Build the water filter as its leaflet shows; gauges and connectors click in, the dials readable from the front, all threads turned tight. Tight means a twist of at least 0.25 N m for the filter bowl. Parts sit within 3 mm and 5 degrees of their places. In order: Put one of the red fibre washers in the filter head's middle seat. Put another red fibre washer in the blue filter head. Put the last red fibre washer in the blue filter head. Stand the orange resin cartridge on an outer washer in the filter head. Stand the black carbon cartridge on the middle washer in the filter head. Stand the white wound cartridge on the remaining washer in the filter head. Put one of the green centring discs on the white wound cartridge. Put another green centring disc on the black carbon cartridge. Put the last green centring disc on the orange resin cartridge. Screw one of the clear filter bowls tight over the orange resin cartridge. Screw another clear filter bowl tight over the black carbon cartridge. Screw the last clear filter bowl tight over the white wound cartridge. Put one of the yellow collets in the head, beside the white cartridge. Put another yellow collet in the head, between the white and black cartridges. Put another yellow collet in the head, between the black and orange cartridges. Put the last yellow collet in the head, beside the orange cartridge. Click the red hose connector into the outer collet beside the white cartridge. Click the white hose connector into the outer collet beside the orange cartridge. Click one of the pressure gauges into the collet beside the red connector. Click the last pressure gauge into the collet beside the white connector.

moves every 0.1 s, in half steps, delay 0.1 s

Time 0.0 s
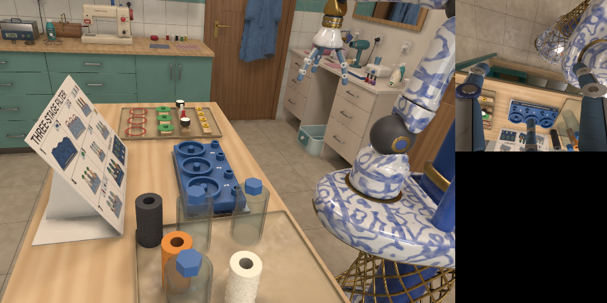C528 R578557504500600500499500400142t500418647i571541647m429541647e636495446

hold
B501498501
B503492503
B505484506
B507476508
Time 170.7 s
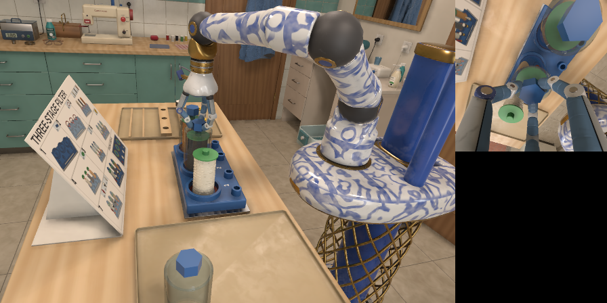C528 R485585450499600500597501525030t500477645i524508645m483514645e548514399

hold
R502498499t501520490i468490482m518477485
R502496499t500509496i487496495m509491495
Rt500499500i500500501m500501500
R500490500t500499500i500501500m499501500
R500474500t500499500i500502500m498500500
R501460497500496500500t500499500i500502499m498500500
R503456476500478500500t500496500i502502500m496502500
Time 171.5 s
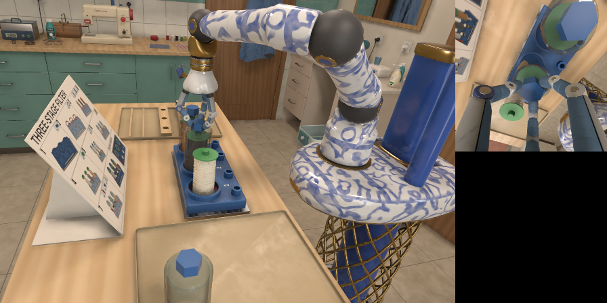C528 R485581450499600500597501525035t500475646i526509646m481515646e549512399

R503462451500458500500t500494500i503505500m492502500
R507482419500442500500t500494501i503505501m492502501e542486482
R507498394499434498500i502505501m494500501e548494472
R506506381499428498500e549496473
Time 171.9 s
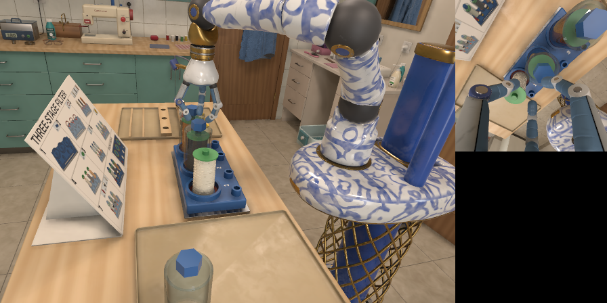C528 R486575437499600500583501556046t500469646i528514646m474517646e558509396

R507508378500420500500t500499500i500502500
R508508380500416500500m499500500
R508508380499414498500
R507508383499412498500e525498491
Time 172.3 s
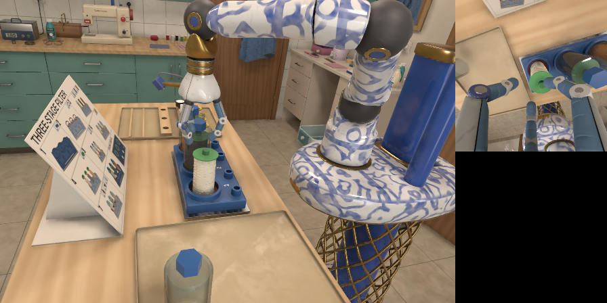C528 R488577410500600501537499593049t500467646i528516647m472516647e567508392

R506508381498410501500e519502490
R508506380498410501500e511506492
R508506380497412499500e502510492
R507508378497412499500e494516489
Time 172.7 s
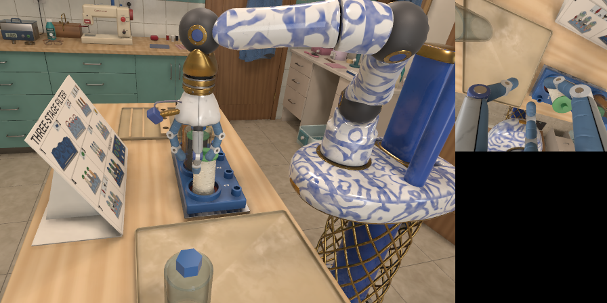C528 R489579384500600502470499596049t500467646i528516647m472516647e570509390

R506508381497416499500e487520489
R506508381497420499500e479528486
R506508381497426499500
R506510388498434501500
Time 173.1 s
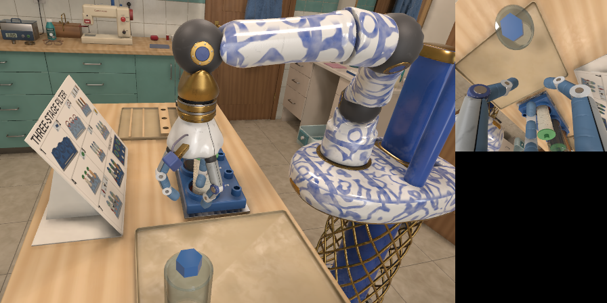C528 R491580358500600501420499560049t500467646i528516647m472516647e565516387

R504512398498442501500
R502520428497460499500
R500528462497476499500
R497520486
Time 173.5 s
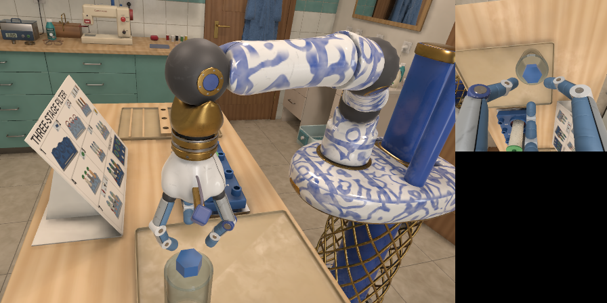C528 R492584339500600502404500527049t500467646i528516647m472516647e559524385

R498506496
hold
hold
hold
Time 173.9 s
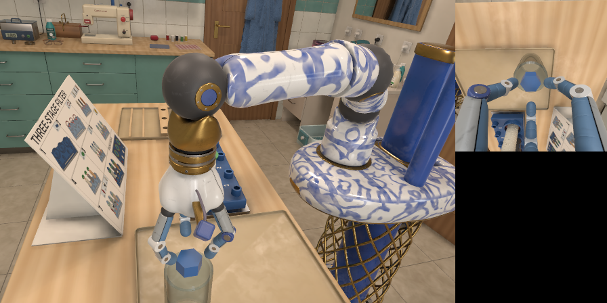C528 R492586338500600501403500525049t500467646i528516647m472516647e559525385

hold
hold
hold
R499500503
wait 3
R502512499
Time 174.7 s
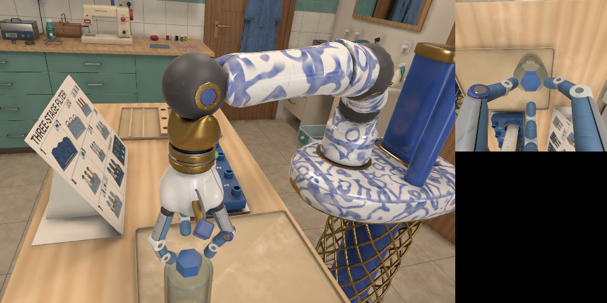C528 R492586339500600501403500525049t500467646i528516647m472516647e559525385

R504526498
R504536498
R503536501
R501522502
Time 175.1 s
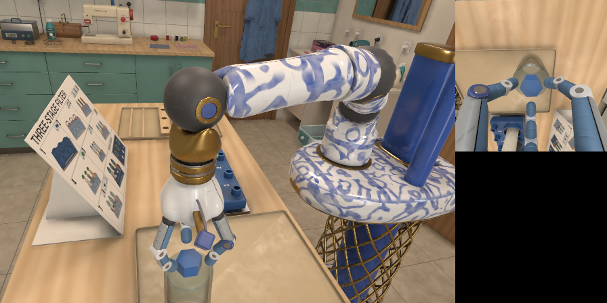C528 R492592338500600501403500525049t500467646i528516647m472516647e560526383

R500506500
hold
hold
Rt500505500i495497500m505497500
Rt500511500i490494500m510494500
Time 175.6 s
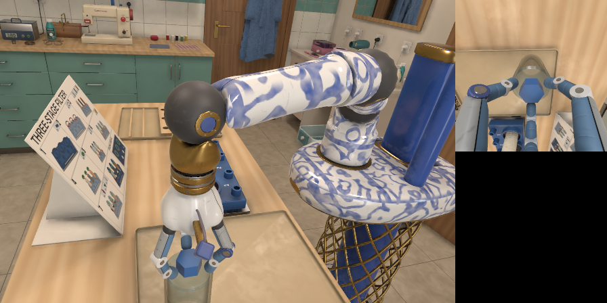C528 R492594338500600501403500525048t500468646i528516647m472516647e560526383

Rt500503499i495497498m505497498
Rt500512495i484491493m515491493
Rt500503500i499500500m501500500
Rt500506498i491496497m508496497
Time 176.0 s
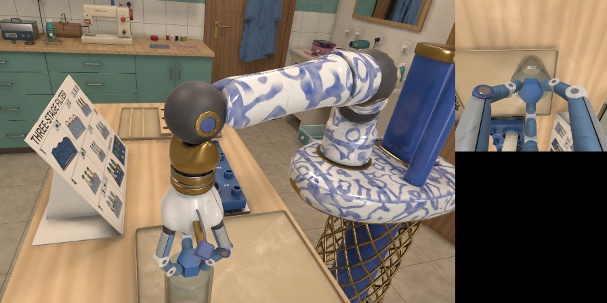C528 R492594338500600501403500525032t500476645i521512645m479512645e560526383

Rt500515494i480488490m520489490
Rt500524488i469481479m531481479
R500490500
R501474502t500523488m530483480
R499454507500490500500e500486509
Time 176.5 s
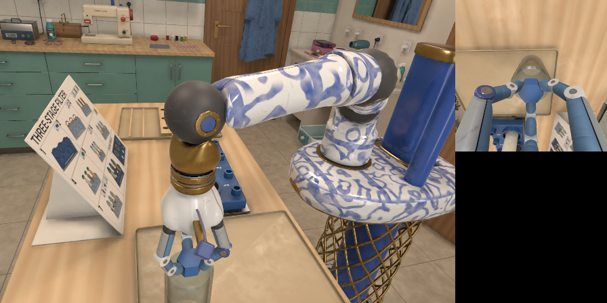C528 R492593338500600501403500525030t500477645i520511645m480511645e560525383

R501436518500474500500e502476512
R500436534500458500500i470483480e509460518
R500448555500444500500e519446522
R500458568500434500500e521442527
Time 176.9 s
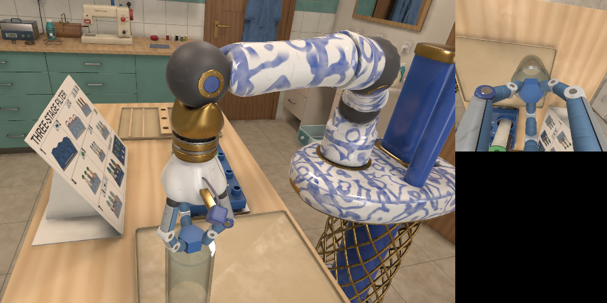C528 R492580344500600500400500502030t500477645i520511645m480511645e562517387

R502462572502426499500e520444533
R501464574502418499500e515444537
R501464577502412499500e511444542
R500464575502410499500e509448545
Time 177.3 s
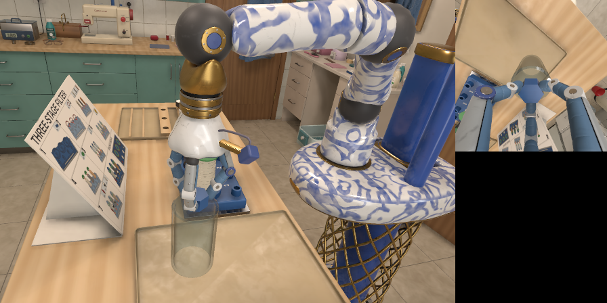C528 R492573359500600499415499447030t500477645i520511645m480511645e567504395

R500464572502408499500
R500464572502406499500
R500462575502402499500
R499462573502402499500
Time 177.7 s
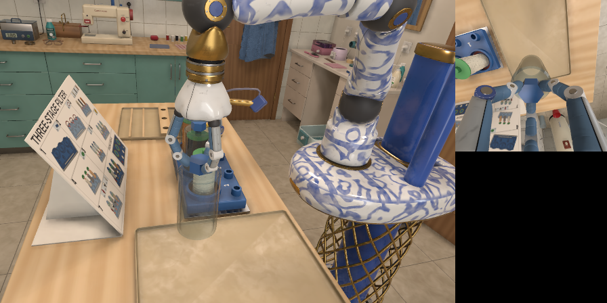C528 R492565375500600499468499405030t500477645i520511645m480511645e568494407

R501464574502400499500e507464555
R500464572500402500500e508468553
R500464572500404500500e506472554
R499462573502406499500
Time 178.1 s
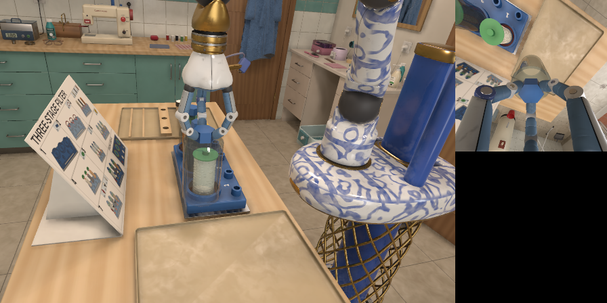C528 R492558390500600499540499408030t500477645i520511645m480511645e569486420

R500464572503410501500
R500464572501416502500
R501466574500420500500
R500472575502426499500
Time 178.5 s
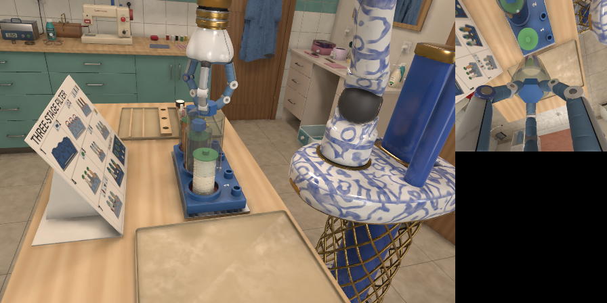C528 R493550406500600499587500452030t500477645i520511645m480511645e571482431

R501482577502432499500
R500496568502448499500
R500512550500464500500
R501518527500480500500
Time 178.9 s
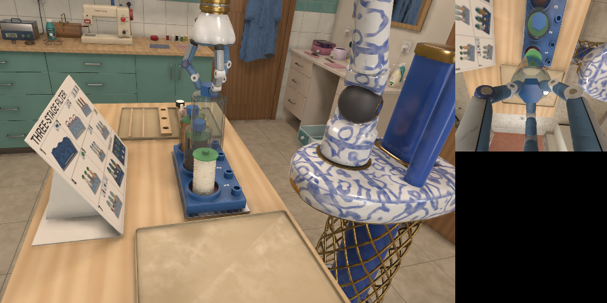C528 R493548421500600500600500494030t500477645i520511645m480511645e573480438

R501510511
hold
hold
Rm530484481
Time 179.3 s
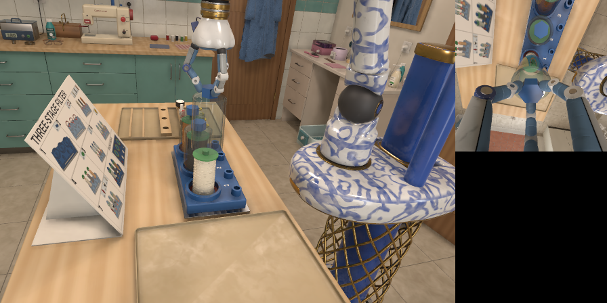C528 R493550424500600500600500500030t500477645i520511645m480511645e573479438

R498504501
R497514499
R497524499
R497528499
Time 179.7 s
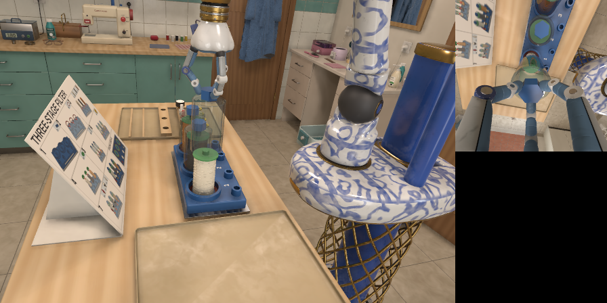C528 R492553423500600500600500500030t500477645i520511645m480511645e572480438

R500528500
R500530500
R500540500
R500556500
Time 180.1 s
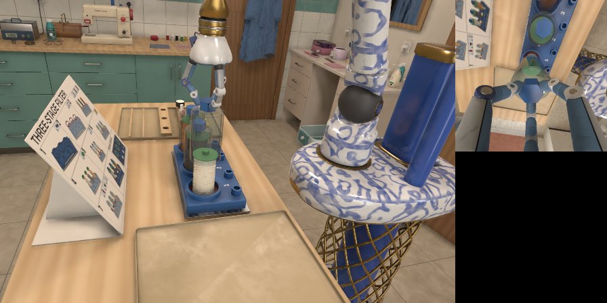C528 R492561423500600500600500500030t500477645i520511645m480511645e571480437

R500566500
R500568500e481506494
R500560500e481506499
R500548500e484506500
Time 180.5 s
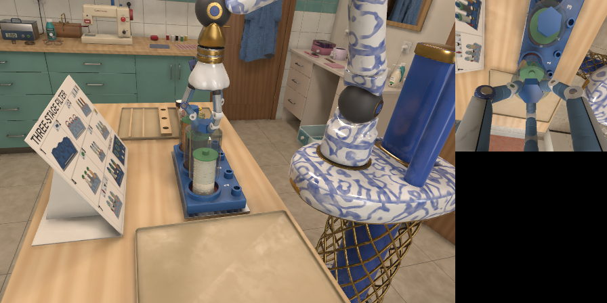C528 R492575423500600500600500500030t500477645i520511645m480511645e567482435

R502530499e491504500
hold
hold
hold
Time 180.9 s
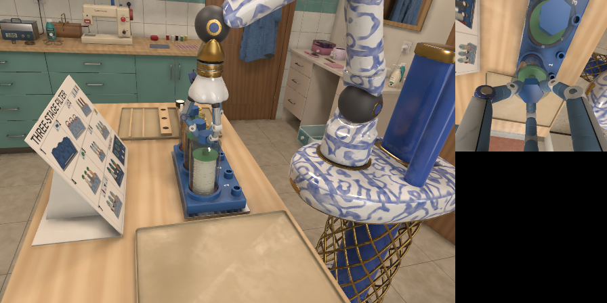C528 R492579423500600500600500500030t500477645i520511645m480511645e565482435

hold
R501500502
R501504502
R501506502
R501506502
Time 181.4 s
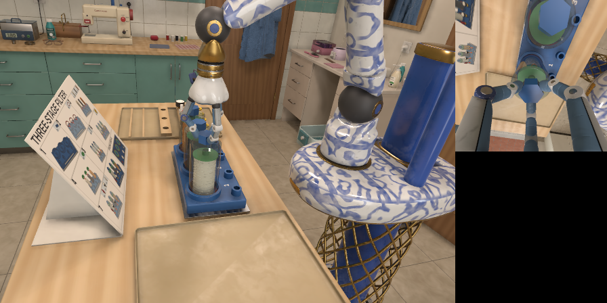C528 R492580424500600500600500500030t500477645i520511645m480511645e565483435

R501508502
R500508500
R500508500
R500506500
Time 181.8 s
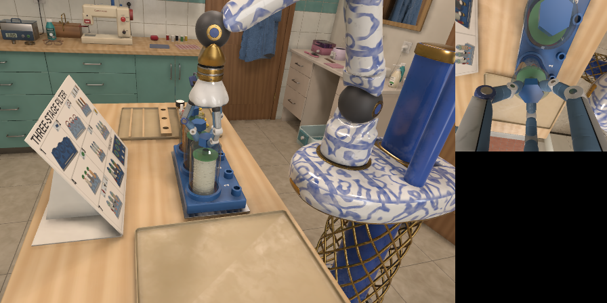C528 R492582424500600500600500500030t500477645i520512645m480512645e565483435

R500498500
hold
Ri469484479
hold
hold
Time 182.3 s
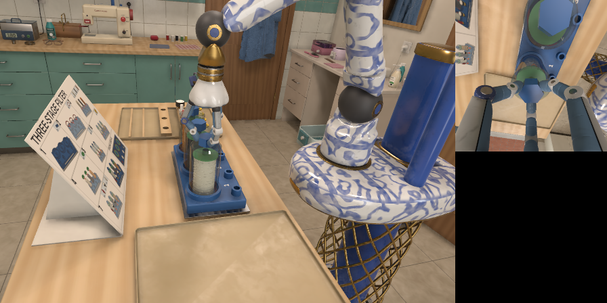C528 R492582424500600500600500500030t500477645i520512645m480512645e565483435

hold
R500498500500546500500
R500500500500592500500
R499500498500608500500
R499500498500610500500
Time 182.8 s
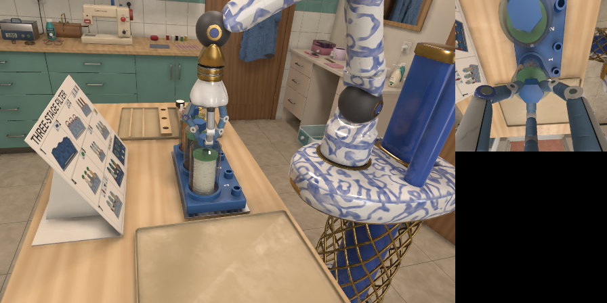C528 R492582424500600500586500449030t500477645i520512645m481512645e565483433

R499500498500612500500
R500500500500612500500
R500500500499614498500e502506474
R499500498499610498500
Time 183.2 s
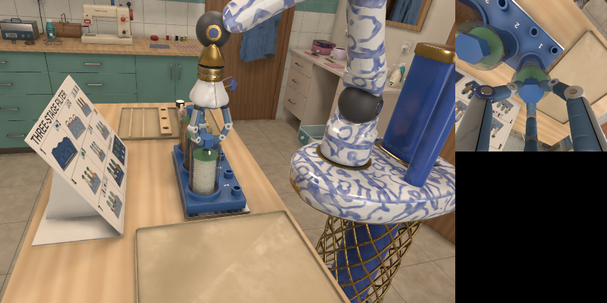C528 R492582424500600499520499402030t500477645i520512645m480512645e566484429

R499500498500612500500
R499500498500612500500
R499500498499612498500e503512471
R499500498499612498500
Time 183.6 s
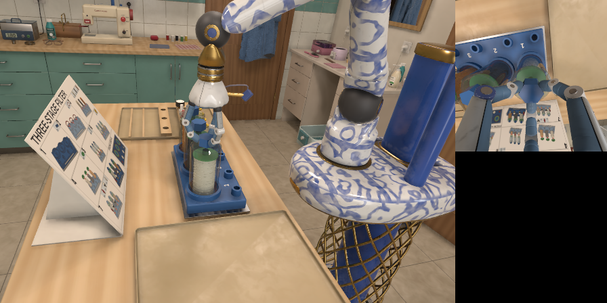C528 R492582424500600499441500419030t500477645i520511645m481512645e566485424

R499500498500612500500
R499500498500610500500e503514464
R499500498500610500500
R499500498500612500500
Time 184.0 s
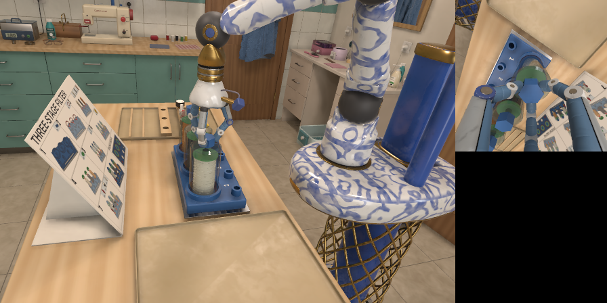C528 R492582424500600500401500489030t500477645i520511645m480511645e568488417

R499500498499612498500e501522459
R499500498499612498500
R499500498502614499500
R500502500500614500500e500532454
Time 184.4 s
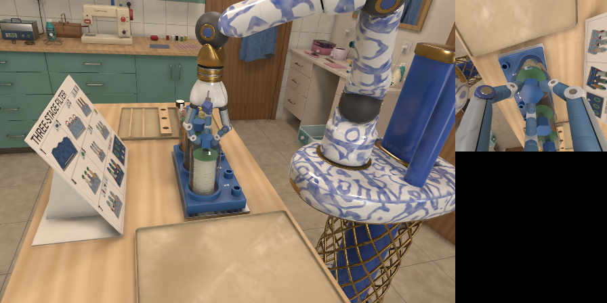C528 R492582424500600500425500566030t500477645i520512645m480512645e568493408

R499502498500612500500
R499500498500610500500
R500500500500612500500e497538456
R500500500500610500500
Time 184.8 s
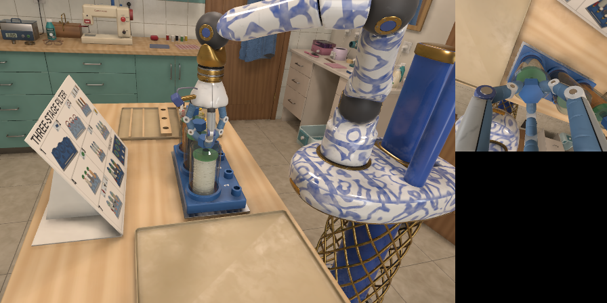C528 R492582424499600500499500600030t500477645i520512645m480512645e568501399

R499500498501612497500
R500500500499612498500
R500500500500612500500e493546465
R502500499500602500500
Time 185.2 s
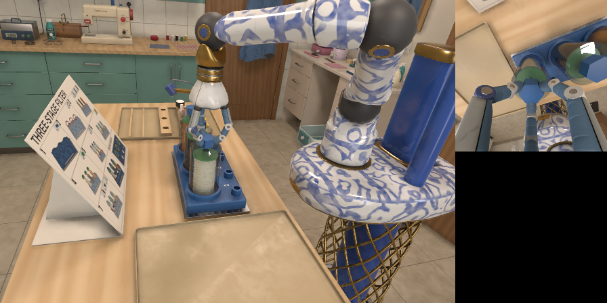C528 R492582424500600500574501568030t500477645i520512645m480512645e566510391

R501500497502564499500
R500500500500524500500
hold
hold
